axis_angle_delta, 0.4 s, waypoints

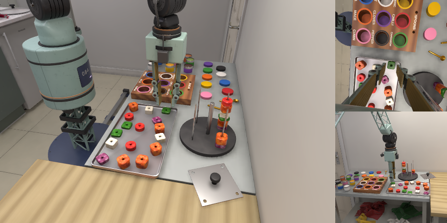R 645 -312 925, 0 0 -100, 100 -3 0, 43. Camera 768 -981 1365, -14 79 -59, 98 18 1

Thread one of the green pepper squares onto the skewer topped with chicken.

position: 0.0 0.1 -3.4; rotation: -0.02 -0.08 -1.00 0.6
